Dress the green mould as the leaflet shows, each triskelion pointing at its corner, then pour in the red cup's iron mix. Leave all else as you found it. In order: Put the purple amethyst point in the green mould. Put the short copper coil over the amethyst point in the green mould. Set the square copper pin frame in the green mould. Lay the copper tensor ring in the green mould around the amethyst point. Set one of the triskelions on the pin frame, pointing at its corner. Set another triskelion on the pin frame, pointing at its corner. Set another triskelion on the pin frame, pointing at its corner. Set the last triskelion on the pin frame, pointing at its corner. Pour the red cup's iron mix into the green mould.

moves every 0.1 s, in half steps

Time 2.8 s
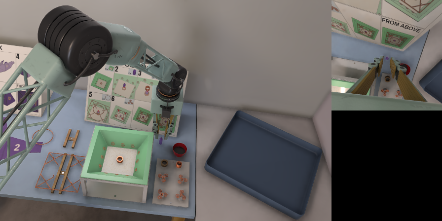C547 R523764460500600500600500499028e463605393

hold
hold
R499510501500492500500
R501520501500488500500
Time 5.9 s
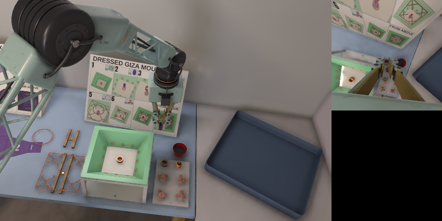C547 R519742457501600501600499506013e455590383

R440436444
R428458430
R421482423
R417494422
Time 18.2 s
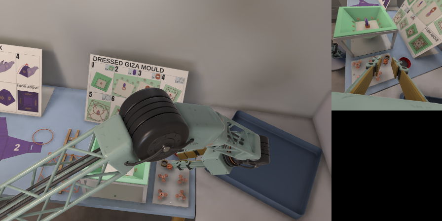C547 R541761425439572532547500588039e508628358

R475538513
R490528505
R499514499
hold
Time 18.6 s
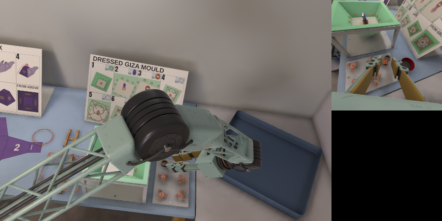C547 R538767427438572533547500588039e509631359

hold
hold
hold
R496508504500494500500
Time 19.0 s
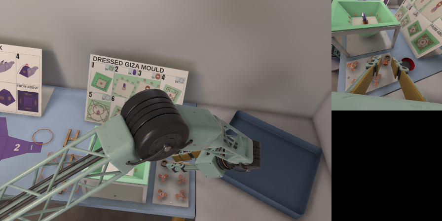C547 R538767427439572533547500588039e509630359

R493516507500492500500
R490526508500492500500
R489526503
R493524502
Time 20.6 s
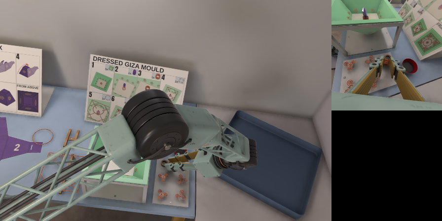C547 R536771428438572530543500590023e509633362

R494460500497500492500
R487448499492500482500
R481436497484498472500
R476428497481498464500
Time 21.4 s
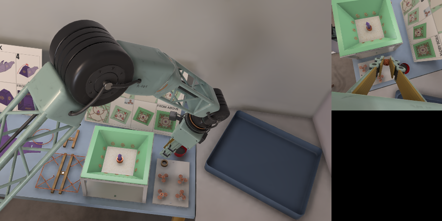C547 R527746427473595515543498590023e477594362

R462450498481498464500
R456458498481498464500
R450466495478500464500
R443474494478500464500
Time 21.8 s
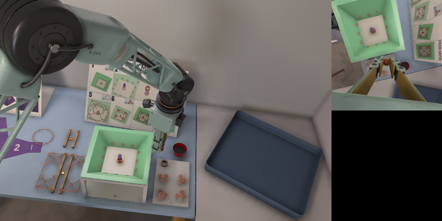C547 R517738426498600503543498590023e456578363

R439482496480500463500
R433488496481498464500
R430494496481498464500
R428498497480500466500
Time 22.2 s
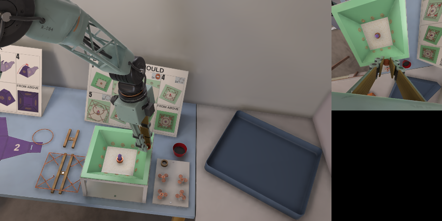C547 R504736425524597491542498591023e436570367

R429500495480500466500
R429502495480500466500
R429502495480500466500
R430504496483502465500
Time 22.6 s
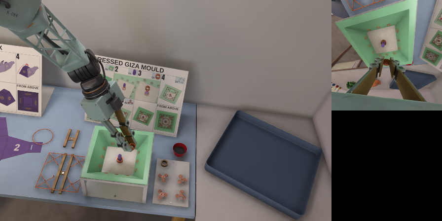C547 R490736424544588481541499591023e419568375

R436514496483502465500
R450532495483502468500
R464546498483500471500
R482546500488500481500
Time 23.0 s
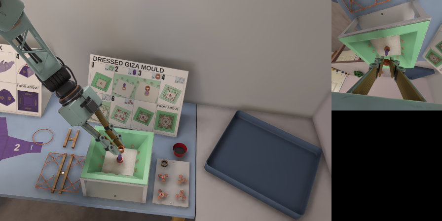C547 R479743423565571472541499591023e409577392

R491532498
R498516496
hold
hold
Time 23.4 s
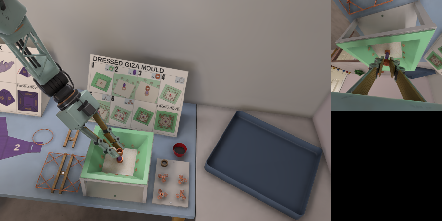C547 R478746423566569471541500591023e408581398

hold
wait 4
R500502500
R500504500
R500508500
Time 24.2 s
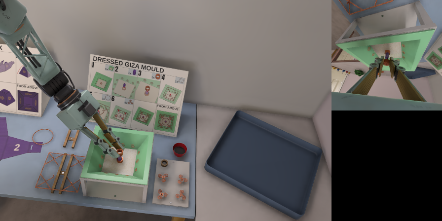C547 R478746423566569471541500591023e408581398

R500510500
R500510500
R500510500
R500510500
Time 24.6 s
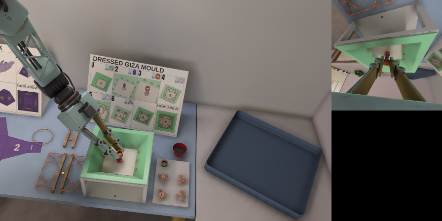C547 R478748423566569471541500591023e409583400

R500510500
R500510500
R500512500
R500512500
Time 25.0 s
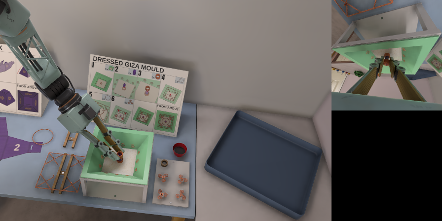C547 R479751423566569471541500591023e409584401

R500512500
R499510501
R499510501
R500510500
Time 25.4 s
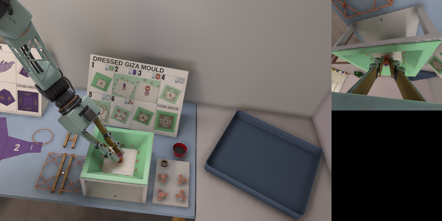C547 R478753423566569471541500591023e410586403

R500508500
hold
hold
R500500500500502500511
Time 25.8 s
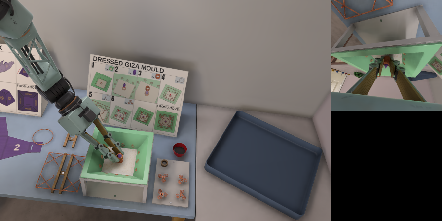C547 R478754423566569471541500591023e410586404

hold
hold
hold
hold
hold
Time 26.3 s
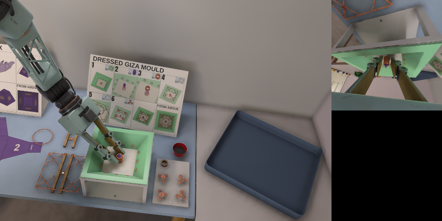C547 R478754423566569470542500591034e410587404

R501486499
R500470500
R499452499
R494442500501500501481
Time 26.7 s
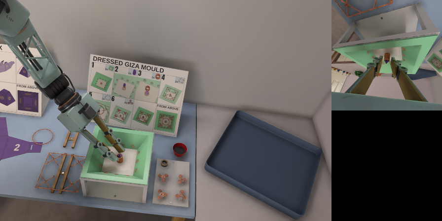C547 R478748423566569470542500591034e409583400

R475438501509504508500
R450442501515510516500
R419464503520512523500
R398490505521514527500
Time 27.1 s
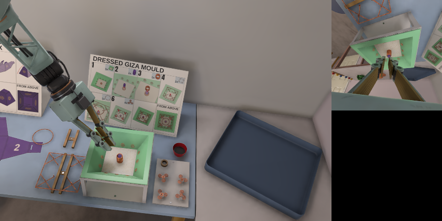C547 R469737423557578475546495589015e403571385

R387504506523516529500
R387508506521518530500
R391518504521518533500
R398534505522518536500
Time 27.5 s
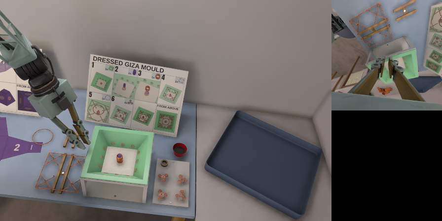C547 R446739424540590483557491582015e397564376

R410554505522518536500
R417568506519518536500
R424580504519518536500
R432586503519518536500
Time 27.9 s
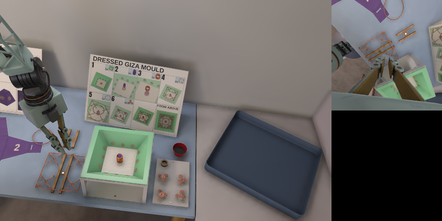C547 R428752425518598492568494573015e399565377

R445580501516516530500
R459568503513512525500
R475550501508506518500
R491532498505504510500
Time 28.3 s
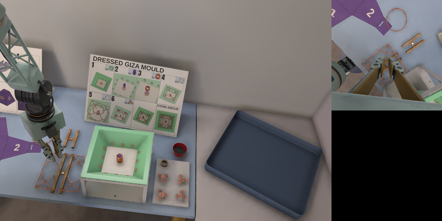C547 R419766425502600499575499567015e405571385

R499516499
hold
hold
hold
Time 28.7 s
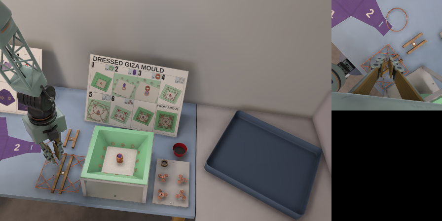C547 R419767425501600500575500566015e406572386

hold
R499512501
R497522500
R499530501
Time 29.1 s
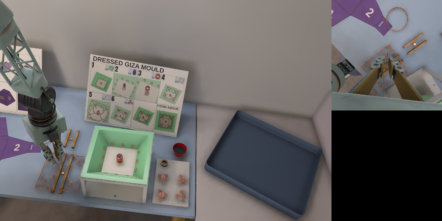C547 R418770425500600500575500566015e407574389

R500530500
R500526500
R500518500
hold
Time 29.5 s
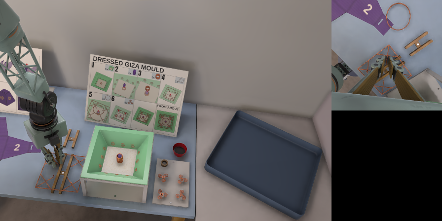C547 R418775425500600500575500566015e408577393

hold
hold
R500504500500500500486
hold
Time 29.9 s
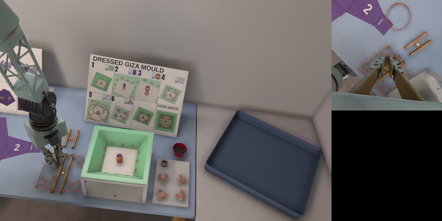C547 R418775425501600500575499566015e408577393

hold
hold
hold
hold
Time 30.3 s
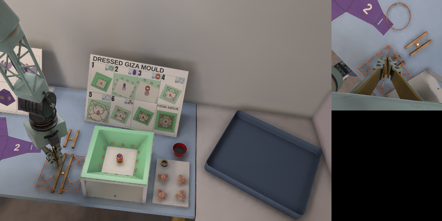C547 R418775425501600500575499566002e408577393

hold
hold
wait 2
R499492501
R500480500
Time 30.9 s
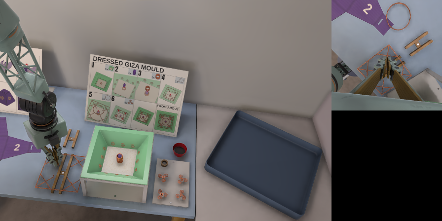C547 R418775425501600500575500566002e408577393

R500466500
R500456500
R500438500
R500418500
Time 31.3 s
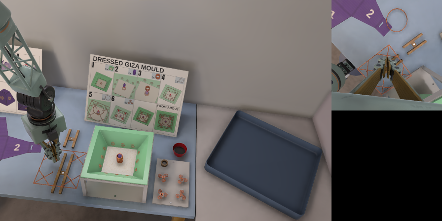C547 R418765425501600501575499566002e405571384

R499402499499500501500
R500394500
R510390501
R523394502
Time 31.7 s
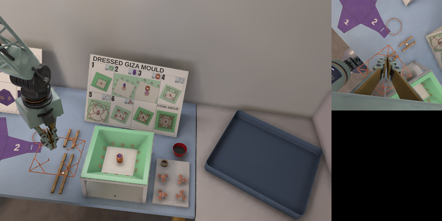C547 R419743425500600501575499566002e400559365

R550412505
R577434507
R600464512
R611486511
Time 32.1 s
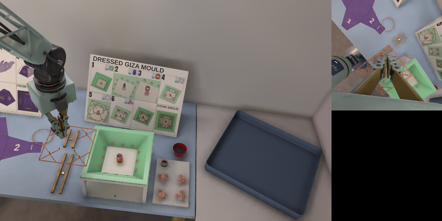C547 R433729427499600500575501566002e404555355

R615500513498500496500
R615502510
R614504508
R612508510
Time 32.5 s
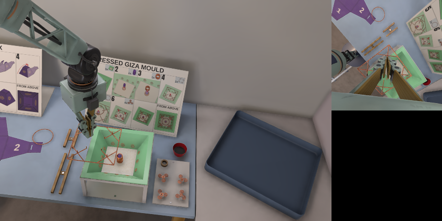C547 R456728429498600500575502566002e416559359

R598534508
R580562507500500494500
R553576504
R528570501
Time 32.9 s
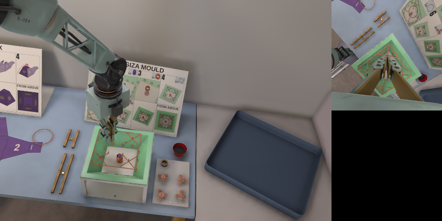C547 R473738431498600499575502566002e428566366

R511552499
R503534500
R500516500
hold
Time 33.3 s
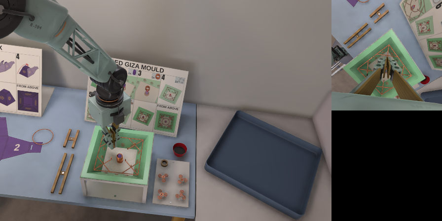C547 R474746431501600500575500566002e431570370

hold
hold
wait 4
R501502499
R501504499
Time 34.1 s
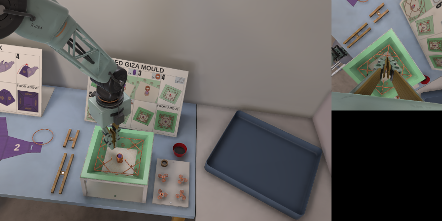C547 R474747430501600500575500566002e431570371

R501506499
R500508500
R500510500
R500510500
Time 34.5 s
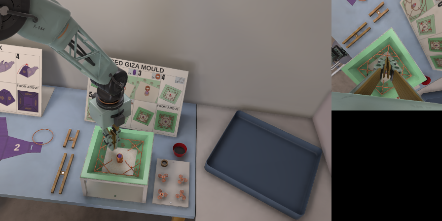C547 R475748430500600500575500566002e432571371

R499508499
R499506499
hold
hold
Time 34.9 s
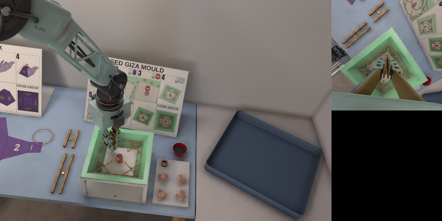C547 R474749430501600500575500566002e432571372

R500500500500500500510
hold
hold
hold
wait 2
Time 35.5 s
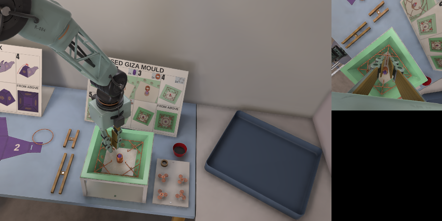C547 R474749430501600500575500566016e432571372

R500486500
R497470500500502500540
R485452505500506500540
R467446513500512500540
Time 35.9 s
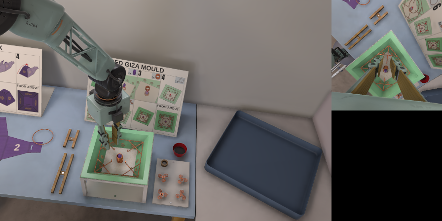C547 R473744431501600500576499564028e429568369

R435460525500518500540
R410482534500524500540
R397498539499526501540
R394500539499526501529
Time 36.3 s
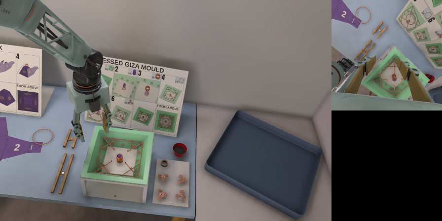C547 R457738437502600500586499552086e418565369

R394500539500526503500
R392502540500526503500
R394508539499526504500
R394514539500526506500
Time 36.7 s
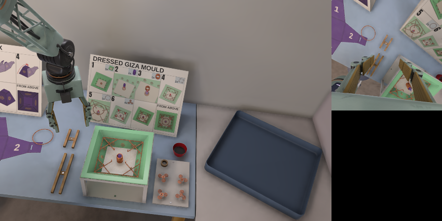C547 R431739446502600498595499532100e406564374

R400530539502528504500
R404542535502528504500
R411560533502526504500
R418572531500526503500
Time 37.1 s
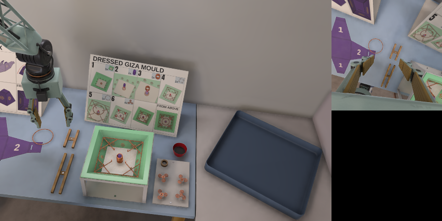C547 R412749453502600498599498512100e397569384

R425578529500526503500
R431578526502526504500
R443570521502522504500
R453560517502516504500
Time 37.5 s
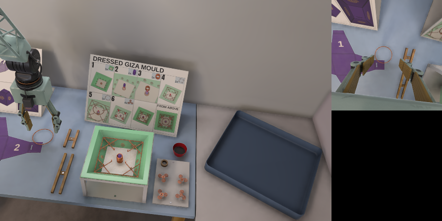C547 R398764458501600496600499495100e391578398

R472544510503508503500
R490530505503504503500
R500514500
hold
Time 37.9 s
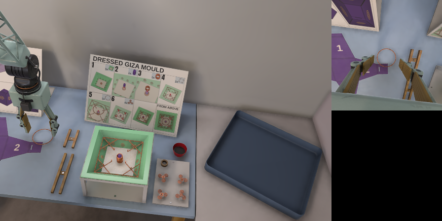C547 R396770459500600497600499492100e389582403

R500500500
hold
hold
R499510501503500500500
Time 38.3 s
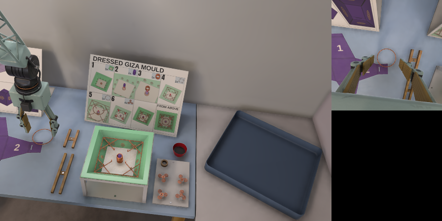C547 R396770459500600498600500492100e390582403

R497522500
R499532499
R500534500
R500528500
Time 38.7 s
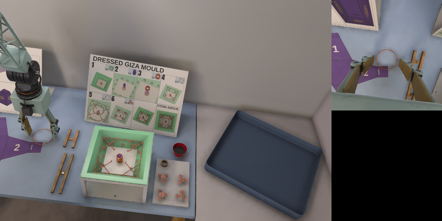C547 R396776459500600498600500492100e390586407

R500520500
hold
hold
hold
